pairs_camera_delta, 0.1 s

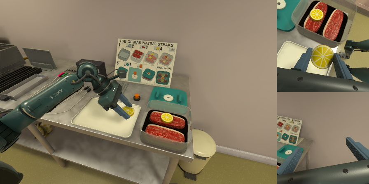R 410 -30 267, 8 -51 86, 93 -27 -24, 110. L -43 73 509, 59 67 44, -10 60 -79, 52. Base. Head 14 38. Camera 1329, 0 -79 -61

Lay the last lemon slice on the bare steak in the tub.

R: position x=+0 y=+0 z=+0 | L: position x=+48 y=+9 z=-12 rotation rx=+0.0 ry=+2.7 rz=+1.4 grip=-1 | base forward=+0 left=+0 turn_left=+0.0 | head pan=-0.1 tilt=+0.0
